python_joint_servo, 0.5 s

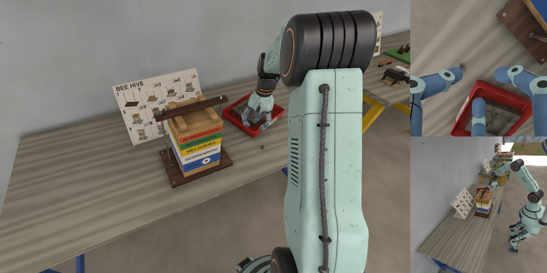R joints 37 31 89 7 53 -45, 425 -325 961, 0 1 -100, 100 8 0, 44, tips 0 -30 147, 26 15 147, -26 15 146. Torso joints 272. Base. Camera 39 167 1521, 57 -37 -74, -54 -84 0
arm.servo_j([0.646, 0.545, 1.559, 0.114, 0.932, -0.794])
arm.gripper.move(0.044)
arm.move_thumb(0.000, -0.030, 0.147)
arm.move_index(0.026, 0.015, 0.147)
arm.move_middle(-0.026, 0.015, 0.146)
torso.move(0.272)
base.move(0.000, 0.000, 0.000)

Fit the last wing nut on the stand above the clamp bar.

arm.servo_j([0.724, 0.830, 1.407, 0.124, 0.801, -1.303])
arm.gripper.move(0.045)
